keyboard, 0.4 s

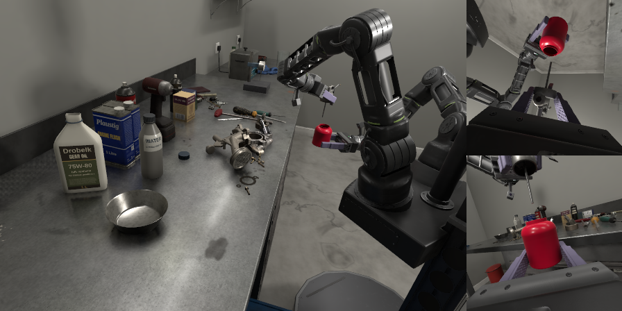R 419 519 1154, -99 -3 -12, -12 0 99, 70. L 402 328 1154, 76 43 49, -55 3 83, 50. Camera 1426, 4 47 88, 100 -8 0

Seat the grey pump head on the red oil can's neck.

R> x10 L> d18 f15 i1 e3 x10
